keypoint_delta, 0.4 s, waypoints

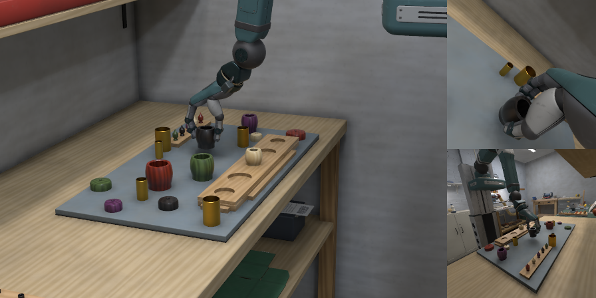R -54 551 1711, 0 100 0, -85 0 52, 44, tips 15 17 125, 24 75 125, 6 76 125. Base. Camera 623, -1 33 95, 100 2 0

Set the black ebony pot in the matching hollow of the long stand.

R517454388492501516509501484t501511498i499496499m500495499 B500500500
